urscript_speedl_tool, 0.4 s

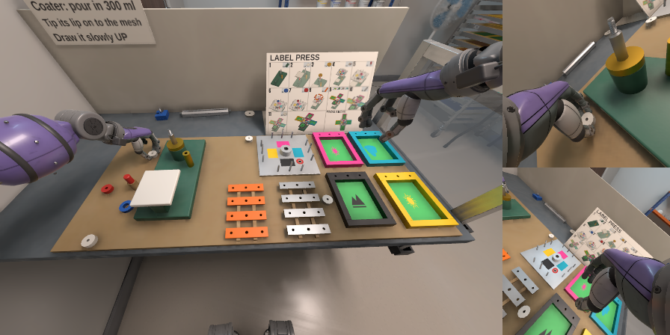R 285 236 316, 0 100 -1, -30 1 96, 39, tips 15 20 124, 24 74 125, 6 73 125, -10 40 66. L -364 436 436, 0 100 0, -27 0 -96, 21, tips 15 -29 124, 24 -66 125, 6 -65 125, -10 -41 58. Base. Head -3 50. Camera 464, 0 76 65, 100 0 0

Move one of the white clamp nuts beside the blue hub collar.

speedl(in_tool([0.000, 0.000, 0.000, 0.00, 0.00, 0.00]), a=5) # right
rq_move(151) # right
set_thumb([0.000, 0.000, 0.000]) # right
set_index([0.000, 0.000, 0.000]) # right
set_middle([0.000, 0.000, 0.000]) # right
set_ring([0.000, 0.000, 0.000]) # right
speedl(in_tool([0.001, 0.043, -0.055, 0.00, 0.00, 0.00]), a=5) # left
rq_move(239) # left
set_thumb([0.000, 0.000, 0.000]) # left
set_index([0.000, 0.000, 0.000]) # left
set_middle([0.000, 0.000, 0.000]) # left
set_ring([0.000, -0.002, -0.001]) # left
set_base([0.000, 0.000, 0.000])
set_head([0.00, 0.00])
